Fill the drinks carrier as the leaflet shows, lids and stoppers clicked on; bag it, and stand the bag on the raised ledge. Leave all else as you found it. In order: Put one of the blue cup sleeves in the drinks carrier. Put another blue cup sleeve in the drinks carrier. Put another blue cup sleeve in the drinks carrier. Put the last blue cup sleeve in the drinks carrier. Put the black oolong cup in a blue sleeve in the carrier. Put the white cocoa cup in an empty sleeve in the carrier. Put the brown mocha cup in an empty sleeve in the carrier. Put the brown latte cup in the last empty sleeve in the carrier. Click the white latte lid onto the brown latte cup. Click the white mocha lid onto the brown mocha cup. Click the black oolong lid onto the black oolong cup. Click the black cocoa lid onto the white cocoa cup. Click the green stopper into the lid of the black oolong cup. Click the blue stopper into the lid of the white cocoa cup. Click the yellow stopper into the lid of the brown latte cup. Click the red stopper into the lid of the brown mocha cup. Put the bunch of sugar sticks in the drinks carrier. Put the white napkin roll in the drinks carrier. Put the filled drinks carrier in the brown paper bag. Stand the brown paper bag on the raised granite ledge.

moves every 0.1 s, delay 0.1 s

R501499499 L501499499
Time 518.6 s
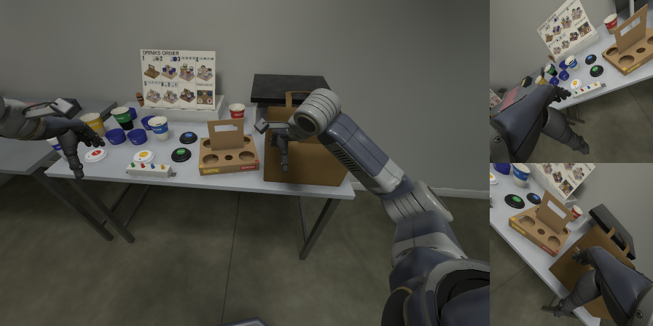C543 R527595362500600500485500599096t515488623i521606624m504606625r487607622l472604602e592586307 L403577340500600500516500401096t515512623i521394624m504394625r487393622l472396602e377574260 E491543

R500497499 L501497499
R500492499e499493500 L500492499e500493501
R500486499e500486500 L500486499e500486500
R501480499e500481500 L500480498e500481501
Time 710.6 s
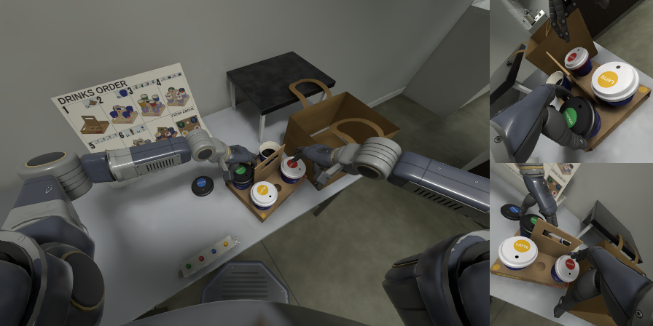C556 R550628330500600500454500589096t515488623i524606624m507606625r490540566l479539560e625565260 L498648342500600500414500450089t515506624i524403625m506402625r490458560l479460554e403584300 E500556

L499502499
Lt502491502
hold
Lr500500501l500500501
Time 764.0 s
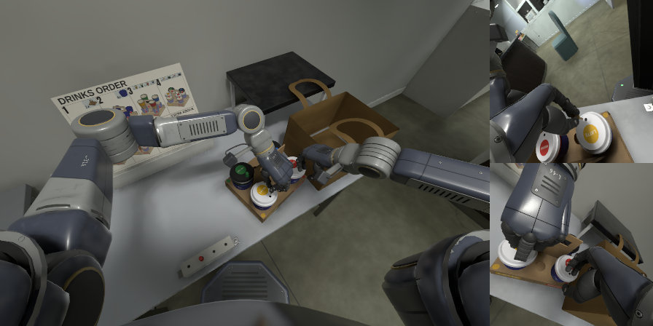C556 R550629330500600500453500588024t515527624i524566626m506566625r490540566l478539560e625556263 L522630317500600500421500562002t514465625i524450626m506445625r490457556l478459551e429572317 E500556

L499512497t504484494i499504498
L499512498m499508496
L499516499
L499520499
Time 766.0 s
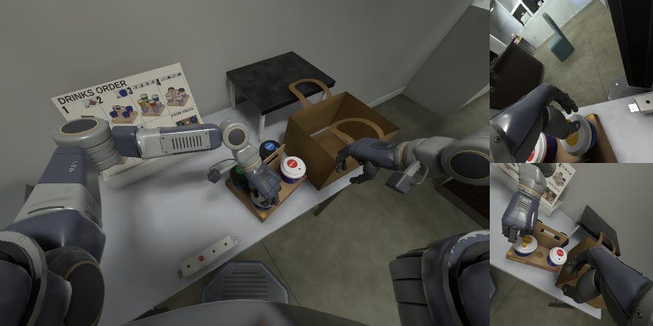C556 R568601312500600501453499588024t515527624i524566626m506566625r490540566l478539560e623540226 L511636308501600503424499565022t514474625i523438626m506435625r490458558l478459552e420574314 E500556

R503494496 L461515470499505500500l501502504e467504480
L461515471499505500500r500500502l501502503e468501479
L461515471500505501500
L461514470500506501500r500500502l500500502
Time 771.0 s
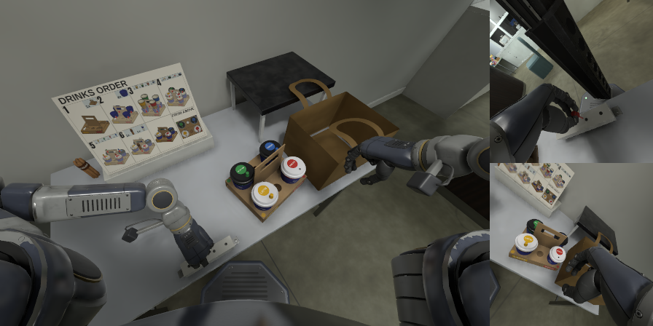C556 R570598310500600500453500588024t515527624i524566626m506566625r490540566l478539560e622543220 L465650273500600500440500580003t515461625i524442625m506445625r490459558l478459553e383573281 E500556

L521463517500493500500t501491497i498506498l500500499
L528463522500491500500m500503499r500499499
L531464525500490500500t502490497i498507498
L533468527500490500500l500499499e519490529
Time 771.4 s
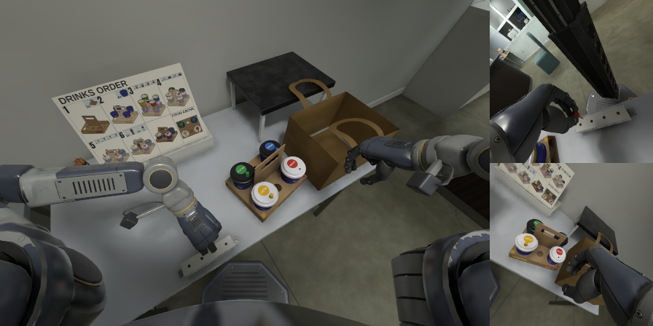C556 R570598310500600500453500588024t515527624i524566626m506566625r490540566l478539560e622543220 L474634280500600500433500574003t514461624i524441625m506445625r490457557l478459552e386568288 E500556

L536473529500490499500r500500499e524489531
L538480531500489499500e527492530
L539487532500489500500e530496529
L540493533501490500500e534497528
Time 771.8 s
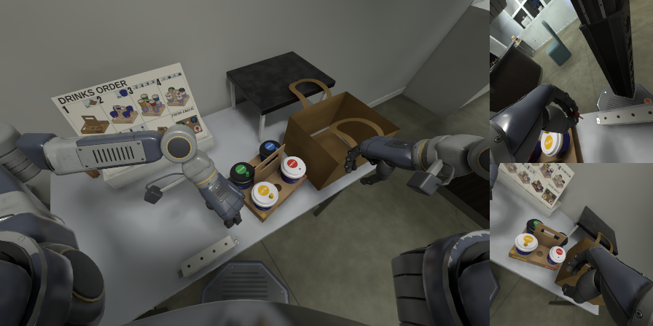C556 R570598310500600500453500588024t515527624i524566626m506566625r490540566l478539560e622543220 L489622293500600500422500563003t515461624i524441626m506445625r490457556l478458551e396563301 E500556

L541497534501490499500e535498525
L541499534501490499500
L540499533501490499500
L540500533501490500500e536500517
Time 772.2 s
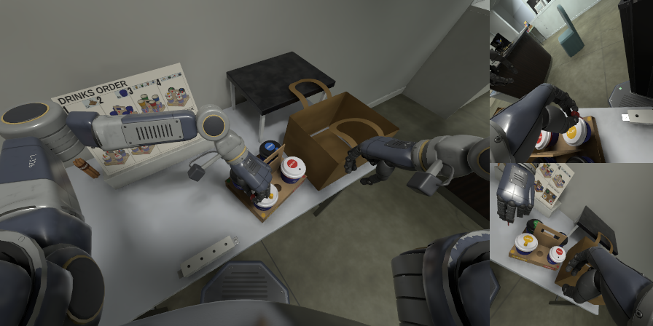C556 R570598310500600500453500588024t515527624i524566626m506566625r490540566l478539560e622543220 L508620308500600500413500550003t515461624i524441626m506445625r490457556l478458551e411562312 E500556

L540500534501490500500e537498515
L540500534501490499500e540499513
L540500534501490499500e539500510
L539502534501490499500e542503508
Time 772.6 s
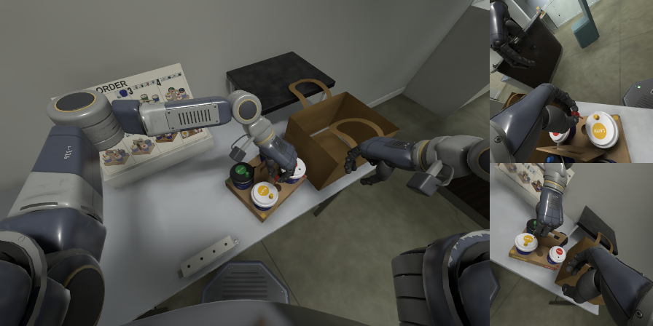C556 R570599310500600500453500588024t515527624i524566626m506566625r490540566l478539560e621543220 L526620323499600500407500536003t515461624i524441626m506445625r490457556l478458551e429562319 E500556

L538507533501490499500e541504505
L537515531501490500500
L534524529501490500500
L524523522501492500500
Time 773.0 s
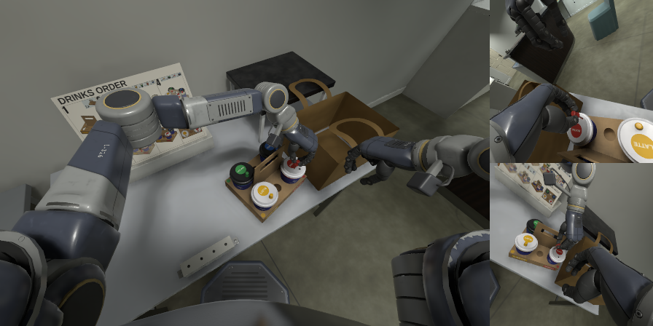C556 R570598310500600500453500588024t515527624i524566626m506566625r490540566l478539560e621543220 L544623338500600499402500521003t515461624i524441626m506445625r490457556l478458551e447564321 E500556

L509512510
hold
L497500499501500499500t501492497m500502499
Lt501494498i499507498m501501500
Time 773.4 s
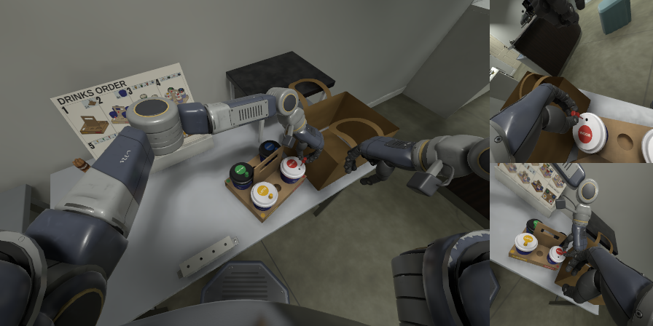C556 R570598310500600500453500588024t515527624i524566626m506566625r490540566l478539560e621543219 L551629344499600500401499514003t515461624i524441626m506445625r490457556l478458551e455567320 E500556

L497503499500500498500t501492497i499508497m500502499
L496509499499500494500t501490497
L495513499498500494500m500503499
L496513499t502490497
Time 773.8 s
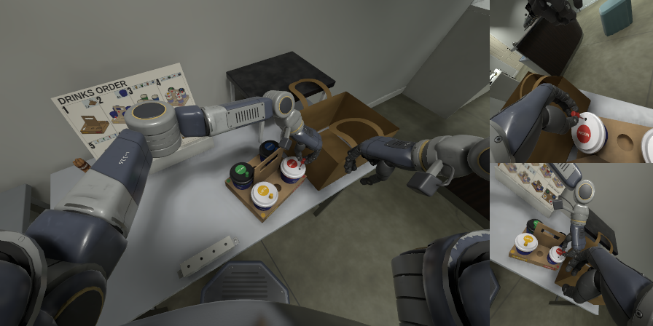C556 R570598310500600500453500588024t515527624i524566626m506566625r490540566l478539560e621543220 L550631344504600499401504514003t514462624i524443625m506445625r490457556l478458551e453570320 E500556

L498514499500500499500e504507499
L500518499e506508498
L500520499e506510497
L499520498
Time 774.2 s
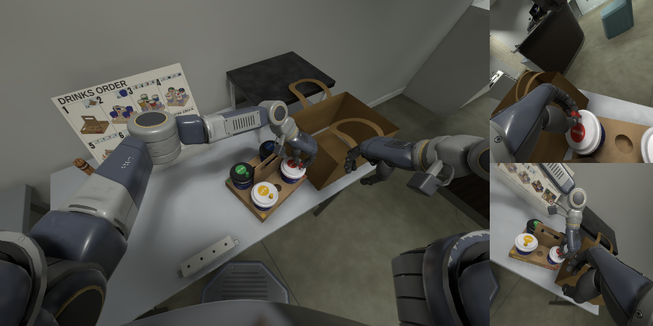C556 R570598310500600500453500588024t515527624i524566626m506566625r490540566l478539560e621543220 L550639344506600498401507514003t514461624i524443625m506445625r490457556l478458551e453575318 E500556

L498515499
L497511499t503490497
Lt502487496i498505499m500505498
Lt502486495i498506498m500506497
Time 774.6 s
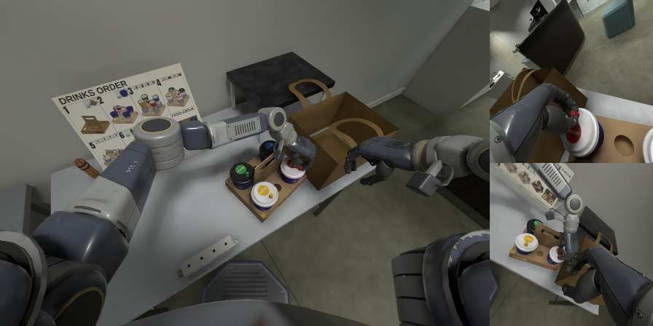C556 R570598310500600500453500588024t515527624i524566626m506566625r490540566l478539560e622543220 L551643345508600498401508514002t514461624i524443625m506445625r490457556l478458551e455578318 E500556

Lt503485495
Le502508498
Le501515495
Le501520493
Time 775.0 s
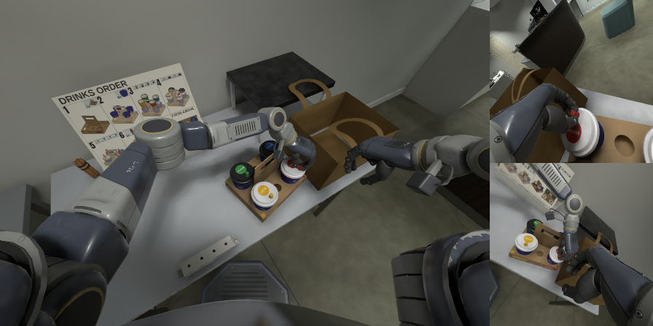C556 R570598310500600500453500588024t515527624i524566626m506566625r490540566l478539560e622543220 L551643345508600498401508514002t514461624i524442625m507445624r490457556l478458551e455579318 E500556

Le502521492
Le504521491
Le505520490
Le506520490
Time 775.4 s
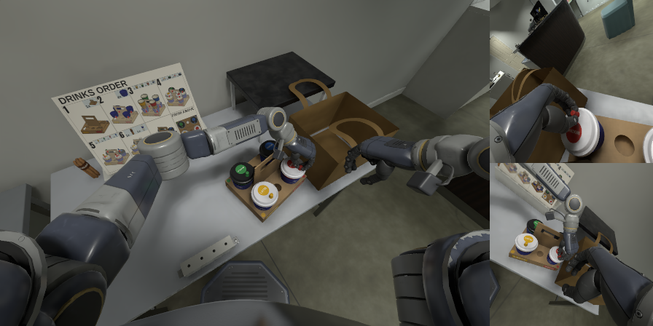C556 R570598310500600500453500588024t515527624i524566626m506566625r490540566l478539560e622543220 L551643345508600498401508514002t514461624i524442625m507445624r490457556l478458551e455586315 E500556

L497508498t502489496i499506498m499505498e506519490
L497504498500500501500t500496499i500502500m500502500e503513493
L498499499501500500500t500501500i500499500m500499500e499505497
L499487499501500499500t500503500i499499500m501497500e496497502
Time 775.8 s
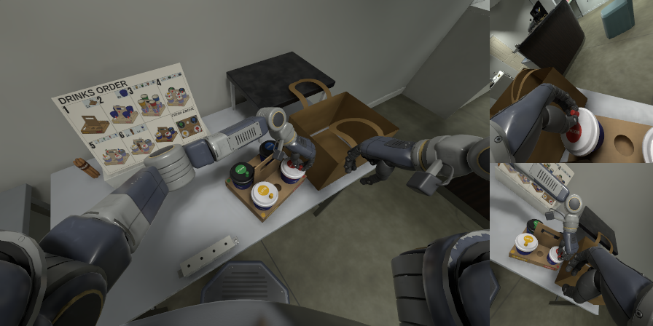C556 R570598310500600500453500588024t515527624i524566626m506566625r490540566l478539560e622543220 L551643345508600498401508514002t515460624i525440626m506446624r490457556l478458551e456593311 E500556

L498474498t500504500i499498499m500496500
L490464496501496500500t500504500i500497500m500495500
L480462494501493500500t500512500i500489500m500489501r500502503l500500502
L471461492501490499500t501519500i500482500m500482501r500502506l501502505
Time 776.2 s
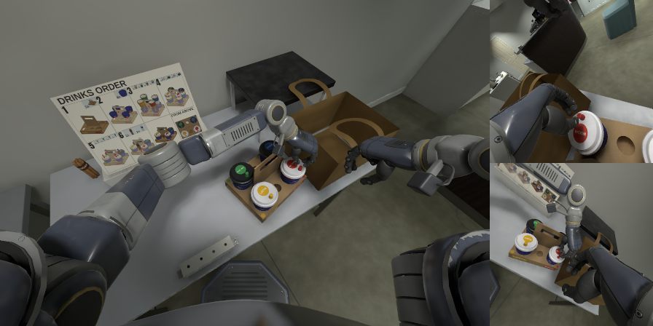C556 R570598310500600500453500588024t515527624i524566626m506566625r490540566l478539560e621543219 L549633344509600500401508512010t514465624i524438625m506442624r490457556l478458551e452591312 E500556

L464462490501487499500t501519500i500484500m500482501r500501504l501503504e459496499
L462463489501486499500i500492500m500488500r500500502l501502504e459494497
L462462489501486499500r500500502l500500503
L462462489501486499500
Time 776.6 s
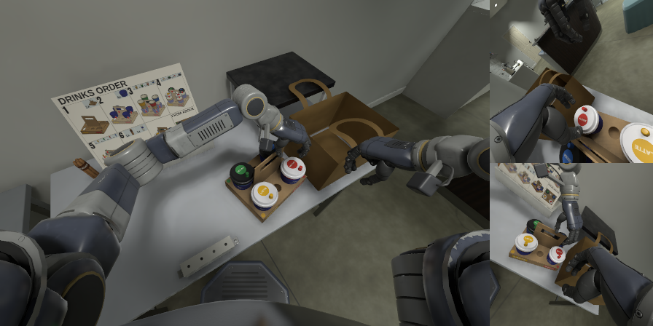C556 R570599310500600500453500588024t515527624i524566626m506566625r490540566l478539560e621543220 L535616340510599504401510494049t515485624i524420626m507422626r490459561l478461556e434590312 E500556

L462462489501486499500r500500502l500500502
L461463489501486499500r500500502
L460465489501486500500r500500502e472487494
L457469488501486500500r500500502l501500501e470487491
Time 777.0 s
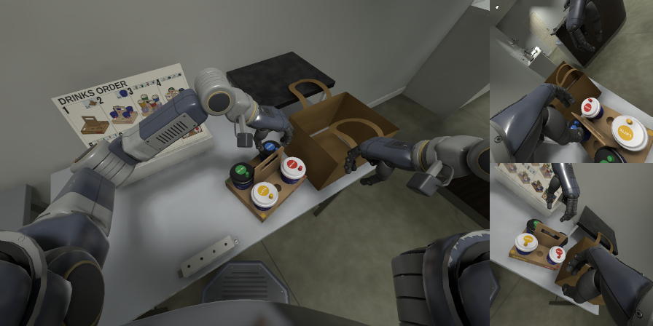C556 R570599310500600500453500588024t515527624i524566626m506566625r490540566l478539560e621543220 L518600336511599508405513472052t515487624i524420626m507420625r490459564l478461559e420587309 E500556

L454473487501486499500e468493485
L450480487501485499500e468497479
L448487487501485499500r500501501e468501473
L448493486501486499500
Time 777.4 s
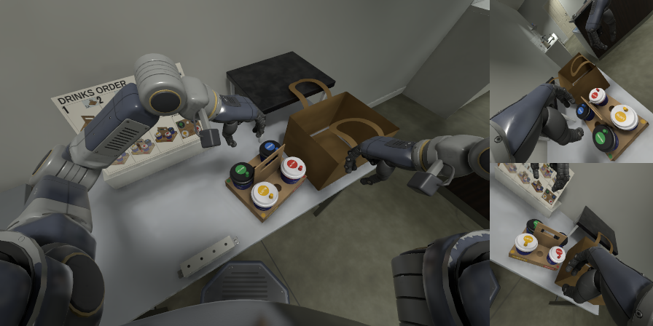C556 R570598310500600500453500588024t515527624i524566626m506566625r490540566l478539560e621543220 L498588331510599513414515452052t515487624i524420626m507420625r490459565l479461560e405584302 E500556

L447497486501486499500
L447499487500486500500
L447500487500486500500
L447500489501486499500e482515451
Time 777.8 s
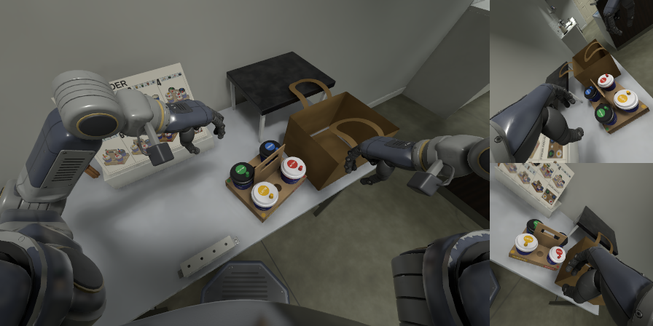C556 R570598310500600500453500588024t515527624i524566626m506566625r490540566l478539560e622543220 L475586326509598517427518434052t515487624i524420626m507420625r490460566l479461560e392589285 E500556

L446500492501486499500e487515450
L446500495501486500500e493515453
L446501497501486500500e499515457
L446500501501486499500e502513463
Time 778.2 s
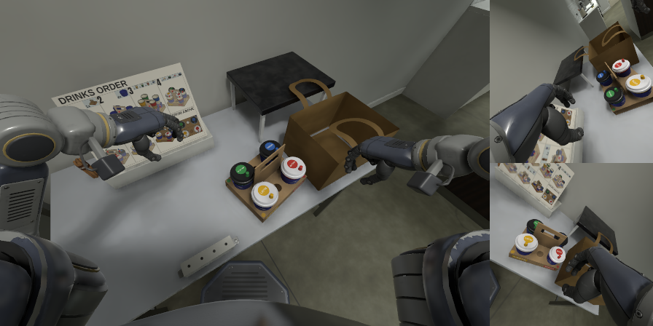C556 R570598310500600500453500588024t515527624i524566626m506566625r490540566l478539560e622543220 L451586323506598521444521420052t515487624i524420626m507420625r490460566l479461560e387597263 E500556

L446500504501485499500e503510470
L447500507501485500500e503507478
L448500509501486500500e503505483
L448500512502486499500e502502488
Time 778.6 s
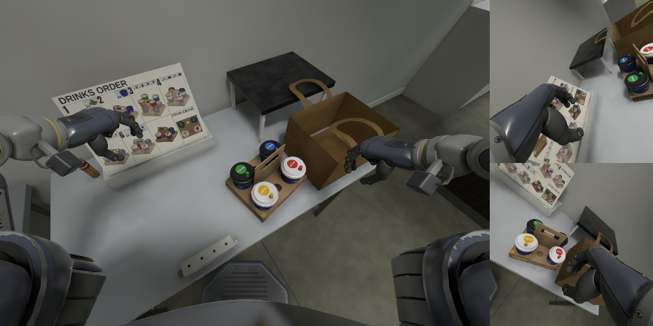C556 R570598310500600500453500588024t515527624i524566626m506566625r490540566l478539560e622543220 L427586325503597524463523410052t515487624i524420626m507420625r490460566l479461560e388602249 E500556

L449500515502485499500e500500493
L450500516502485500500e499498498
L450499517502486500500e497496500
L450499517502486499500e496495502
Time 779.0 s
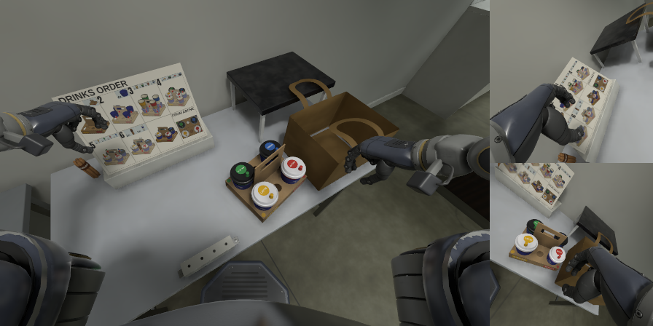C556 R570598310500600500453500588024t515527624i524566626m506566625r490540566l478539560e622543220 L404587332499597526485526405052t515487624i524420626m507420625r490460566l479461560e388602246 E500556

L450499517502486499500e496494506
L451499517502486500500e495493506
L451500518502486500500e494491507
L451500518502485499500e494490510
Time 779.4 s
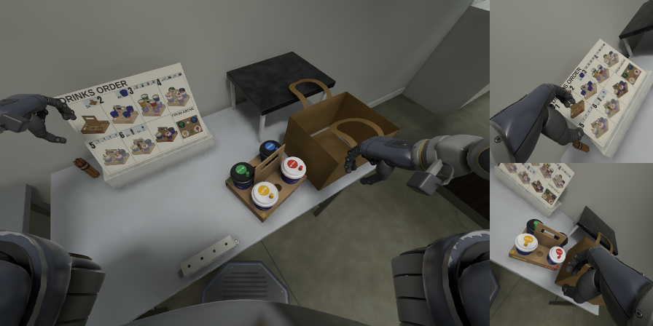C556 R570598310500600500453500588024t515527624i524566626m506566625r490540566l478539560e622543220 L381587340495596527505528404052t515487624i524420626m507420625r490460566l479461560e386600247 E500556

L451499518502485499500e494490512
L451499518502486500500e494489513
L451500518502486500500e494488514
L453508517502486500500e497492514
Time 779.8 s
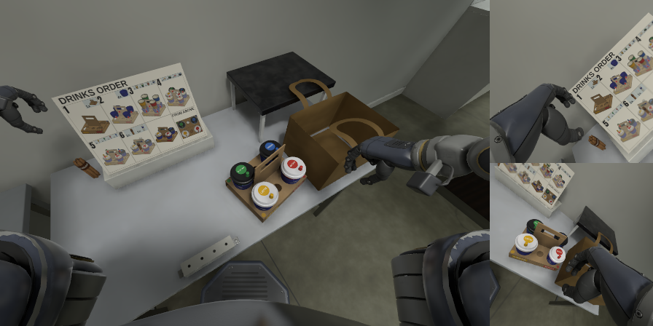C556 R570598310500600500453500588024t515527624i524566626m506566625r490540566l478539560e622543220 L358587349491596528527529408052t515487624i524420626m507420625r490460566l479461560e383595252 E500556

L457518516502487500500e500498513
L467531513502490500500e505507509
L478542509502493500500e510515504
L489549506501496501500e513521499
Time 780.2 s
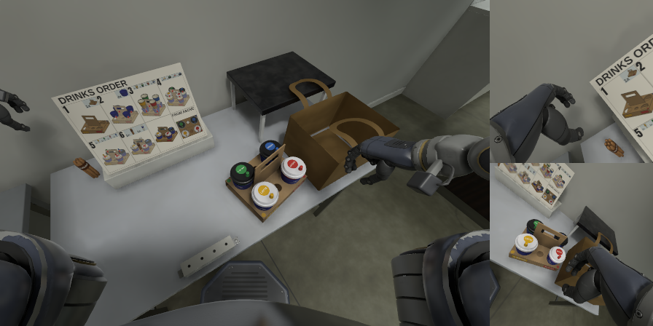C556 R570598310500600500453500588024t515527624i524566626m506566625r490540566l478539560e622543220 L339595356487595527544530415052t515487624i524420626m507420625r490460566l479461560e383593257 E500556

L497552502e515523496
L501553500e517523496
L502553500e517521496
L502554500e515519498
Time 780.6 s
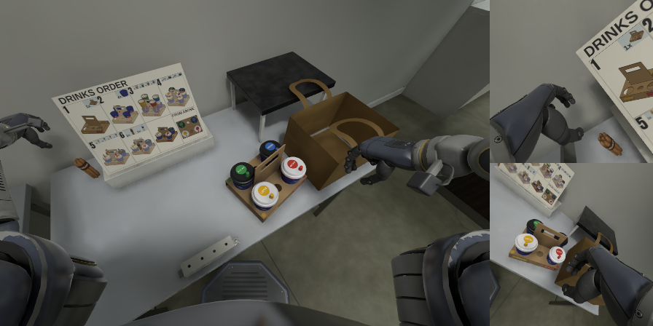C556 R570598310500600500453500588024t515527624i524566626m506566625r490540566l478539560e622543220 L336619357485595527547531417052t515487624i524420626m507420625r490460566l479461560e389603256 E500556

L501551500e514516499
L501531499e509509500
L501510499
hold
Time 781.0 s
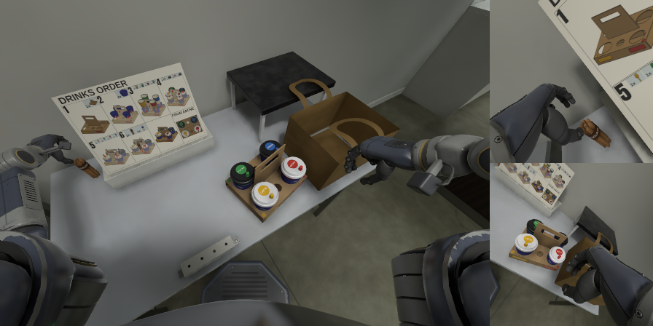C556 R570598310500600500453500588024t515527624i524566626m506566625r490540566l478539560e622543220 L336639357485595527546531417052t515487624i524420626m507420625r490460566l479461560e395609256 E500556

hold
hold
hold
L501498499
hold
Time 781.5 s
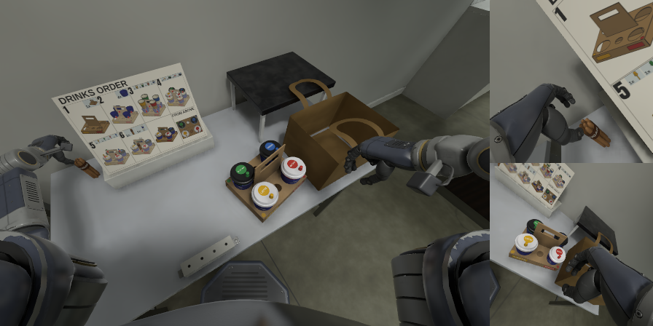C556 R570598310500600500453500588024t515527624i524566626m506566625r490540566l478539560e622543220 L336639358485595527546531417052t515487624i524420626m507420625r490460566l479461560e395609256 E500556

L501498499
hold
hold
hold
L501510498
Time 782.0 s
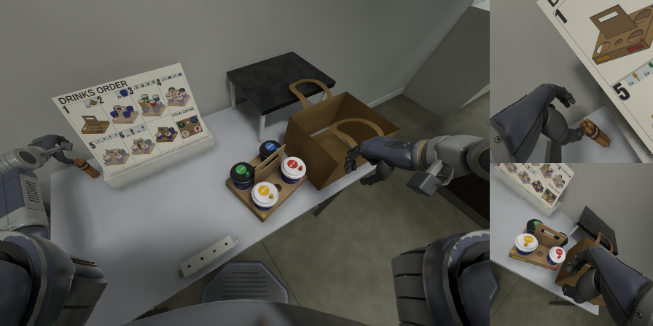C556 R570598310500600500453500588024t515527624i524566626m506566625r490540566l478539560e622543220 L337639358485595527546531417052t515487624i524420626m507420625r490460566l479461560e395609256 E500556

L502520497
L502521498
L501518499
L501517499
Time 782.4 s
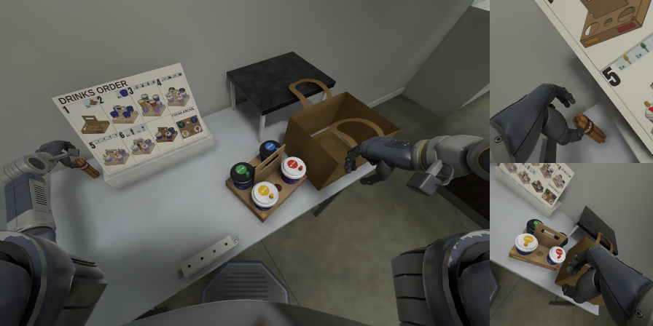C556 R570598310500600500453500588024t515527624i524566626m506566625r490540566l478539560e622543220 L337646357485595527546531417052t515487624i524420626m507420625r490460566l479461560e397611256 E500556

L501516499
L500509499
L500502499
hold
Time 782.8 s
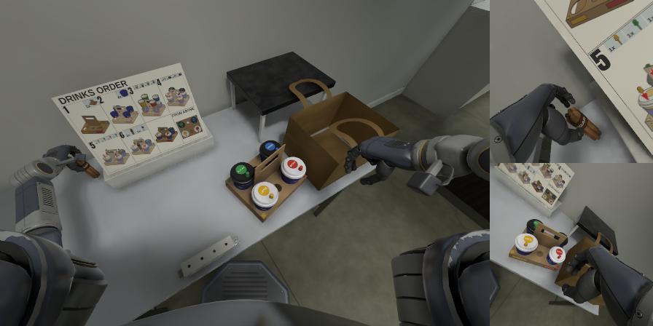C556 R570598310500600500453500588024t515527624i524566626m506566625r490540566l478539560e622543220 L337652357485595527546531417052t515487624i524420626m507420625r490460566l479461560e398612256 E500556

hold
Lt500495500i500505500m500505500
hold
Lt500495500i500506500m500505500
Lt500496500i500506500m500505500
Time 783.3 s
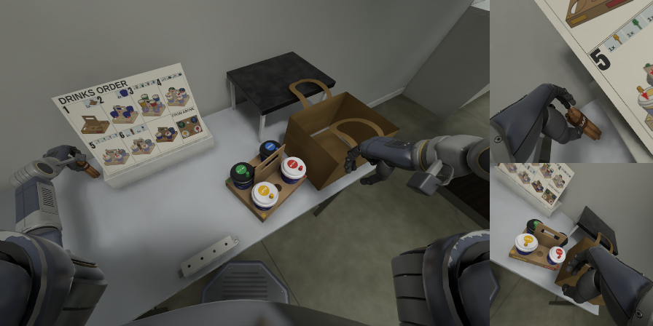C556 R570598310500600500453500588024t515527624i524566626m506566625r490540566l478539560e622543220 L337652357485595527546531417043t515483624i524424626m507424625r490460566l479461560e398612256 E500556

Lt500496500i500506500m500505500
Lt500496500i500506500m500505500
Lt500496500i500506500m500505500
Lt500496500i500506500m500505500
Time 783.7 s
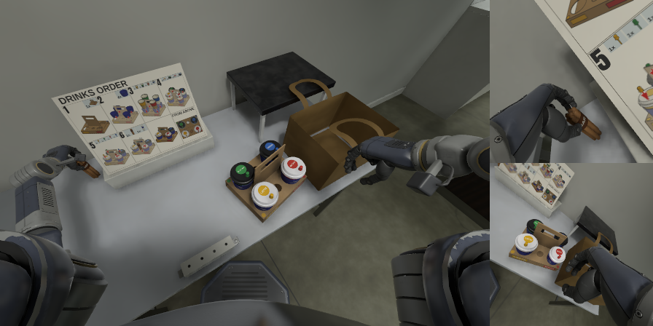C556 R570598310500600500453500588024t515527624i524566626m506566625r490540566l478539560e622543220 L337652357485595527546531417032t515478624i524432626m507430625r490460566l479461560e398612256 E500556

Lt499500500i500502500m500501500
Lt500492499i499504499m500503499r500500499l500500499
Lt501484496i499507497m499506497r500500497l500500497
Lt502478494i498509497m499509496
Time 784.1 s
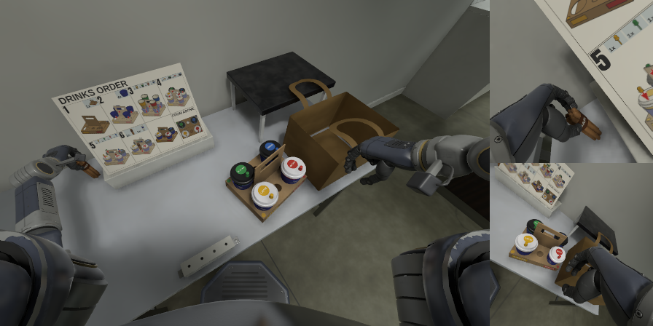C556 R570598310500600500453500588024t515527624i524566626m506566625r490540566l478539560e622543220 L337652357485595527546531417029t515478625i524435626m507432625r490460566l479461559e398612256 E500556

Lr500500497l501500497
Li498511497m500510497r500500497
L500492499r500500497l501500498
L500479499r500500497l500500498
